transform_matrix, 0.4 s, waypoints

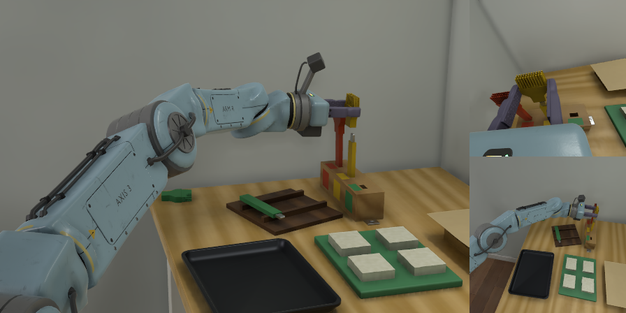R 896 -121 181, 59 -80 -8, -81 -59 -1, 42. Camera -421 -431 528, 88 36 -31, 37 -93 -1
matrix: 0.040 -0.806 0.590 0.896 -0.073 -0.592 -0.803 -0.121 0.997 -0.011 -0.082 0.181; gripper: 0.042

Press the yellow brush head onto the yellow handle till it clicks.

matrix: 0.021 -0.801 0.598 0.898 -0.033 -0.599 -0.800 -0.122 0.999 -0.003 -0.039 0.173; gripper: 0.032
